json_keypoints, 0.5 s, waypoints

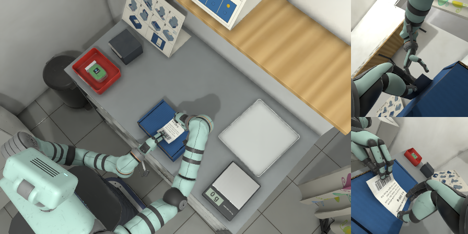R 586 -38 109, -1 -1 -100, 2 100 -1, 36, tips 13 15 104, 18 64 106, 3 64 105. L 496 -20 96, 85 1 -53, -53 0 -85, 0, tips 13 -35 104, 18 -45 105, 4 -45 105. Base. Camera 305 -369 1511, 19 25 -95, 73 -68 -3
{"right": {"points": [587.1, -37.3, 229.3, 585.2, -66.0, 109.5, 586.2, -9.9, 109.1], "thumb": [12.6, 14.9, 104.5], "index": [17.8, 63.7, 105.5], "middle": [3.5, 63.6, 105.3]}, "left": {"points": [394.4, -21.3, 159.7, 490.8, -19.5, 87.6, 501.4, -19.6, 104.6], "thumb": [12.6, -35.4, 104.3], "index": [18.0, -44.7, 104.9], "middle": [4.0, -45.0, 104.9]}, "base": [0.0, 0.0, 0.000]}

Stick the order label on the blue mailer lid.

{"right": {"points": [586.5, -21.6, 220.5, 585.7, -49.9, 100.6, 586.7, 6.0, 100.4], "thumb": [12.4, 13.8, 104.7], "index": [17.7, 63.1, 105.5], "middle": [3.5, 64.1, 105.1]}, "left": {"points": [392.1, -21.5, 153.2, 488.1, -20.2, 80.4, 498.8, -20.0, 97.3], "thumb": [12.5, -41.2, 101.4], "index": [17.0, -39.7, 102.9], "middle": [4.0, -41.6, 103.2]}, "base": [-0.2, 0.4, 0.000]}
